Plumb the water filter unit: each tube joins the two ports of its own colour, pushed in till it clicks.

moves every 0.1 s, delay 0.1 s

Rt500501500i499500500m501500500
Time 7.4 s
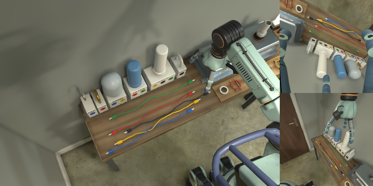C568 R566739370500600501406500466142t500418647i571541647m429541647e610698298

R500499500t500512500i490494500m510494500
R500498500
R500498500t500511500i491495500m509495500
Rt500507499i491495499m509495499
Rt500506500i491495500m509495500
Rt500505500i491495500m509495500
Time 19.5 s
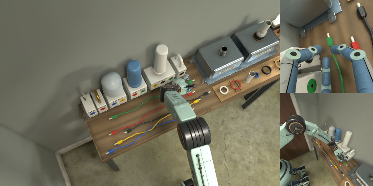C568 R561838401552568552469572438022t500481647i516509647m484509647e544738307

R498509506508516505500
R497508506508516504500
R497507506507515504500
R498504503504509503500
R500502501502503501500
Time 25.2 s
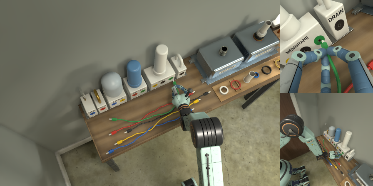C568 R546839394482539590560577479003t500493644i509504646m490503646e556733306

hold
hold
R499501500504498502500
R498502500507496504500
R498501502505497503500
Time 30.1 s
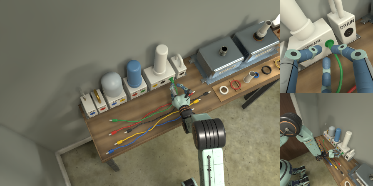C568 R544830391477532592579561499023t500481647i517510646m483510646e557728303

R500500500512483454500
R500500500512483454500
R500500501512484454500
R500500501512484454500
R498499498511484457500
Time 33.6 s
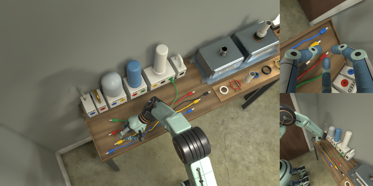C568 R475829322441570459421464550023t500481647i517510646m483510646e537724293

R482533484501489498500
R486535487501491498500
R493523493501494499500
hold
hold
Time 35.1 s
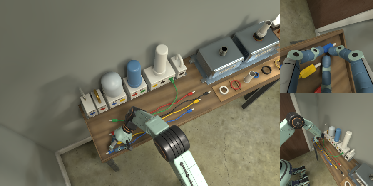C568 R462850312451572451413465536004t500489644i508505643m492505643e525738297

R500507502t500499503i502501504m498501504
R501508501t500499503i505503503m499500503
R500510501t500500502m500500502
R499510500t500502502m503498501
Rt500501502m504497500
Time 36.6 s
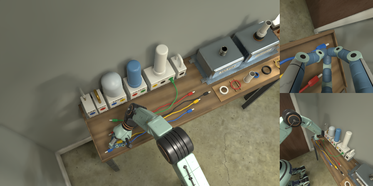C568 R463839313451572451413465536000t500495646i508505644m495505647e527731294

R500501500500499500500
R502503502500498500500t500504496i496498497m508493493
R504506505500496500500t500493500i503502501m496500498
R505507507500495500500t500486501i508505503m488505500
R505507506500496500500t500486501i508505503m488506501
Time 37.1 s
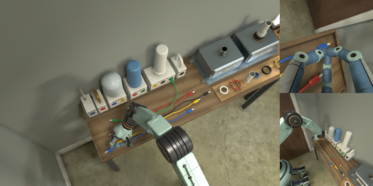C568 R464841315454572448411465531005t500489646i510506644m492505645e527734296

R504507506500496500500t500491501
R504507505500496500500
R503504503500497500500
Rm500499500
hold
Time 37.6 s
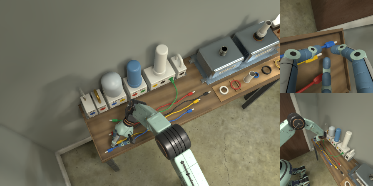C568 R466843317457572446410465526023t500480647i516509646m483510647e526737298

hold
R494504493t500502499i498499499m503498499
R489508487t500506498i493496497m507496497
R491510488t500502499i498499499m503499499
R495510493t500505498i494497497m506497497
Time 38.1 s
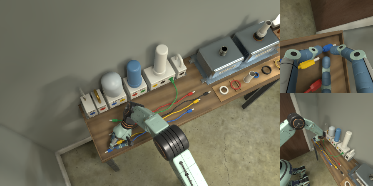C568 R463846313457572446410465526014t500484645i512507645m488507645e524738297

R498510498t500497501i503502501m498501501
R499510501t500501500i498499500m502499499
R500509502t500501502i501500503m500500502
R500507502i499499502
R500507502t500501502i498499502m501499502
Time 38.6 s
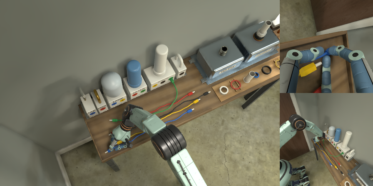C568 R463850313457572445410465526010t500488645i513507647m489507646e523741299

R500508502t500501502i501500500m503498501
R499509501t500502501
Rt500502501m503496500
Rt500502502m499498500
R498506501t500498502i498499499m499497500
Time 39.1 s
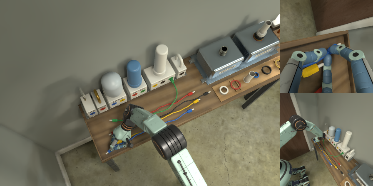C568 R463851313457571445410465526008t500493645i515508647m492508647e523742299

R497498501t500501500i492496497m505494497
R497487500t500502499i490495496m508491496
R499473499t500505497i491495496m509492495
R501465500i495497498
R500477500i498499499m507493495
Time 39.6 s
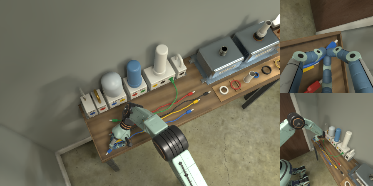C568 R463839313456572446410465526002t500491646i506504644m492507647e525735296

Rt500504498
hold
hold
R501499500
R497499498
R481496489500504500500
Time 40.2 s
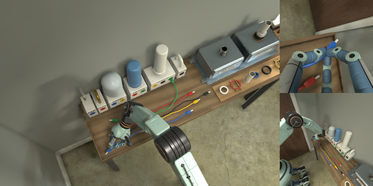C568 R462839313457572446410465526002t500491646i506504644m492507647e525734295

R464493479500508500500
R457490474499509501500
R456489474499510502500
R456488475499511502500t500506497i498498499m509493495
R456488475498512502500t500507497i496498498m510492494
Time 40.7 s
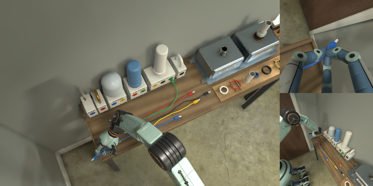C568 R439833300447570453416465542002t500491646i506504644m492507647e518729286

R456487476498514503500t500508496i495497497m511491493
R458485477498515503500t500509496i494496497m513490492
R460483479498517504500t500510495i493496496m514490491
R464483482499518504500i493496495m515489490
R469483486499518504500
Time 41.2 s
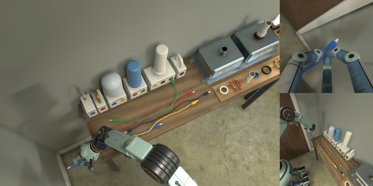C568 R416825288431566469435462566000t500492646i504502643m492507647e513724274

R474483490499518504500t500510494i494496496
R480484494499518504500
R485484497499518504500t500507496i498499499m511491493
R490485501500518504500t500504498i501501501m507493496
R494485505500518504500
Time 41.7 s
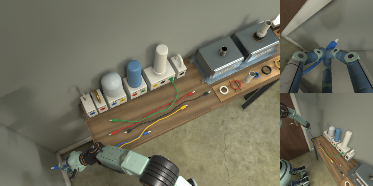C568 R405816286420560494464460584000t500492646i504502643m492507647e513718266

R498487507500518504500
R502487510500518504500
R506488513500518503500
R509489516501518503500
R512491519501519503500t500506498i499499500m508493495
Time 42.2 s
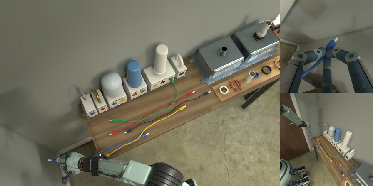C568 R406810292419555519493458591001t500491646i505503643m492507648e516713260

R515492522501519503500t500505498i500499500m507494495
R518494525501518502500t500506497i499498499m509493494
R521495528501519502500t500508496i497497498m511492493
R524498529501519502500t500509495i496497497m512491492
R526501531502519501500t500510495i494496497m513490491
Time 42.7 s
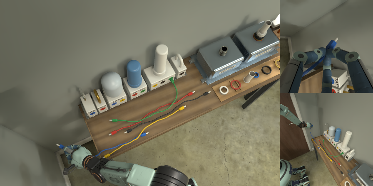C568 R418806308429550549529457586000t500492646i504503643m492507647e519711259

R529505535502519500500t500511494i493496496m515489490
R530509537501519500500i494496496
R530515537500518500500
R529521536499517500500
R524527534499515499500
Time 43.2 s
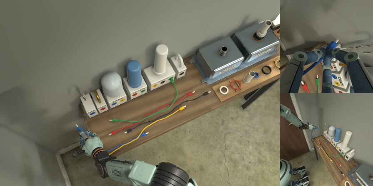C568 R433811326447550569553457572000t500492646i503503643m493507647e518714264

R520534531498513498500
R513541524497510498500
R506544517496507498500t500509495i496497497m513490491
R499542510496504498500t500510495i495496497m514489491
R496535505497502498500t500509495i496497497m513490491
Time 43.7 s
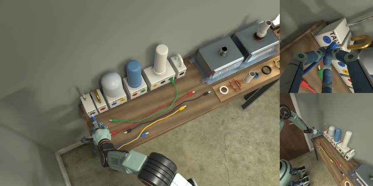C568 R441832340463555575565458563000t500492646i503503643m493507647e508728273

R497521501t500508496i497497498m511491493
Rt500507497i499498499m510492494
Rt500505498i501500501m507493496
hold
Rm508493495
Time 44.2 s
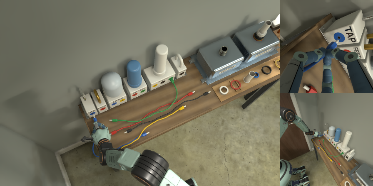C568 R440840340465557574565459563000t500491647i504503644m492507648e506731274

Rt500506497
R500500500i499499499
hold
hold
hold
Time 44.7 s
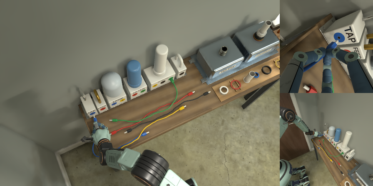C568 R440840340465557574565459563000t500491647i505503644m492507648e506731274

hold
hold
R498500502
R496501504
R496501506
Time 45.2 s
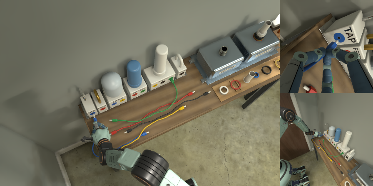C568 R439840341465557574565459563000t500491647i505503644m492507648e505732274

R497500506
R497499506
R497500506
hold
Rt500507497m509492495
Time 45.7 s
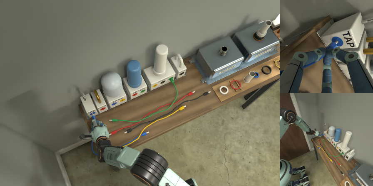C568 R437840344465557574565459563000t500491647i505503644m492507648e505733275

Rt500508496i497498498m510492493
Rt500509496i496497498m512491493
R500500502501500501500t500511495i494496497m514490491
R501500502505500503500t500512494i493495496m515489490
R501499502509500504500i492495495
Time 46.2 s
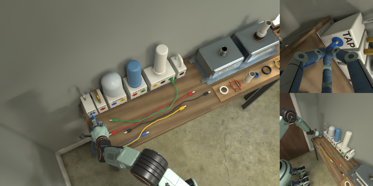C568 R438840344464556575566459563000t500492647i504503643m493507648e505734275

R501499503511500505500m516488489
R500499504510500505500
R498500507507500503500
R495499512
R493499516
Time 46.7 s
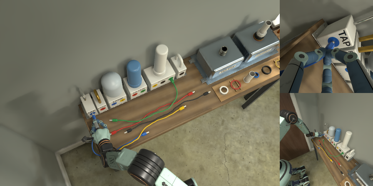C568 R438839346461542582569454556000t500492647i503502643m493507648e502738276

R492498517
R490498520
R489500522t500509495i497498498m513491492
R490500519t500508496i499498500m513492494
R490500517t500507497i502500502m510494496
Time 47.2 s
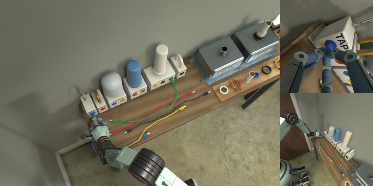C568 R437839348461543582568454556000t500491647i501502641m491505646e502739277

R493501512t500507497
R496501506
R498501500
R500501496
R501501497t500508497i500499500m512494495
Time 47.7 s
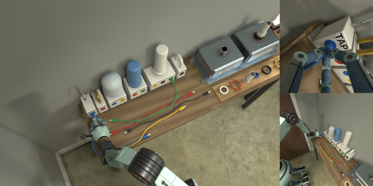C568 R437839347461542582569454556000t500491647i502502643m491505647e502738277

Rt500509496i498498499m512494494
Ri497497498m513493493
Rt500510494i496497497m514492492
hold
Rt500505496i500499499m509495494
Rt500496498i508503502m500500497
Rt500490500i513506504m493504499
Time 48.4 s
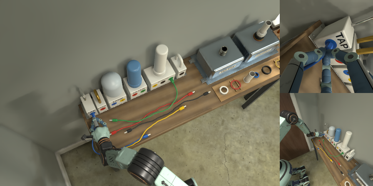C568 R437839347461541582569454556001t500491647i504503643m491505647e502738277

Rt500490500i513506504m492505499
Rt500490501m492503500
Rt500495500m496502501
Rt500498500
Rt500501500
hold
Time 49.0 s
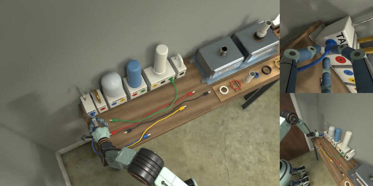C568 R437839347461541582569454556024t500480647i517509647m483510647e502738277

R501497499
R504488496t500501500
R510478495499502500500
R525474501498507500500
R539476508497512499500
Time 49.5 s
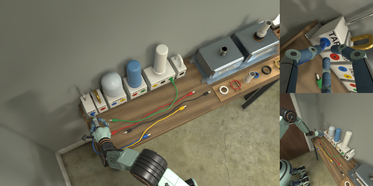C568 R445830346466543584572455552023t500481647i517509647m483510647e507730274

R545484512497514499500
R546491513497516500500
R546496514496516501500
R548499515496516501500
R550500515496516501500
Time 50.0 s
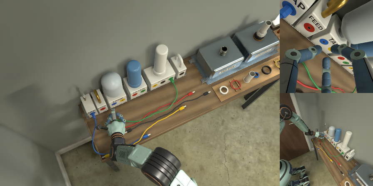C568 R469826353488548587584459535023t500481647i517509647m483510647e516722275

R550499515497516501500
R550499515497516501500
R550500515496516501500
R550500515496516501500
R549499515496516501500
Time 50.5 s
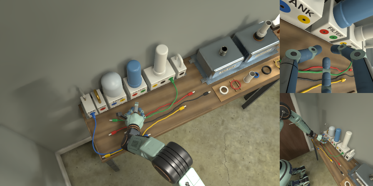C568 R501826362514555582592463509023t500481647i517509647m483510647e525718279

R549500515496516501500
R549500515496516501500
R550499515496516501500
R550499515497516501500
R549499515497516501500
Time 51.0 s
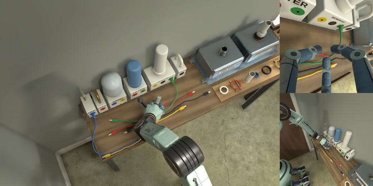C568 R529826370536561570592465483023t500481647i517509647m483510647e534717284

R549500515496516501500
R549500515496516501500
R550500516496516501500
R549499516497515501500
R550500515497515501500
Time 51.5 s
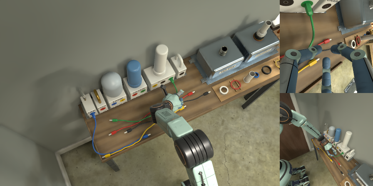C568 R557826378553567552585465459023t500481647i517509647m483510647e542719290

R547503514496516501500
R542507514496515501500
R536516512498512501500
R530525509499510501500
R523533507499509501500
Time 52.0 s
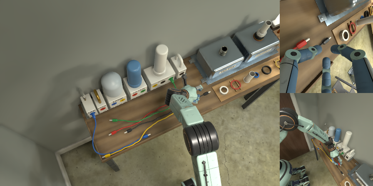C568 R578835384561571535573465442023t500481647i517509647m483510647e549727301

R517535506499507501500
R509523503500504501500
hold
hold
R500500500
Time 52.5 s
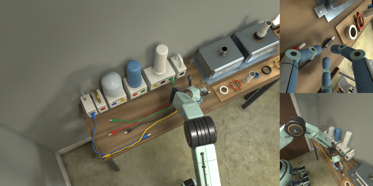C568 R581843385562572531571465438023t500481647i517509647m483510647e551735307

R501501501t500501500i499500500m501499500
R506505503t500504499i494497498m506497498
R510509504t500503500i497499500m503498500
R511511504t500504498i494497497m506497497
R509511504t500499500i501500500m499500500
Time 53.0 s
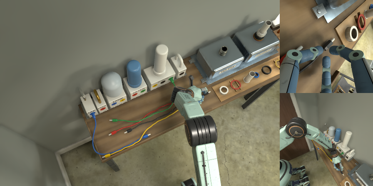C568 R585847387562572531570465438013t500485646i512507645m488507646e552738309

R506510503t500500501m499500500
R503509501t500502501i499499501m502499501
R501507500i498499501
R500506500t500504501i497499501
R501507500t500503501i496498500m504498500
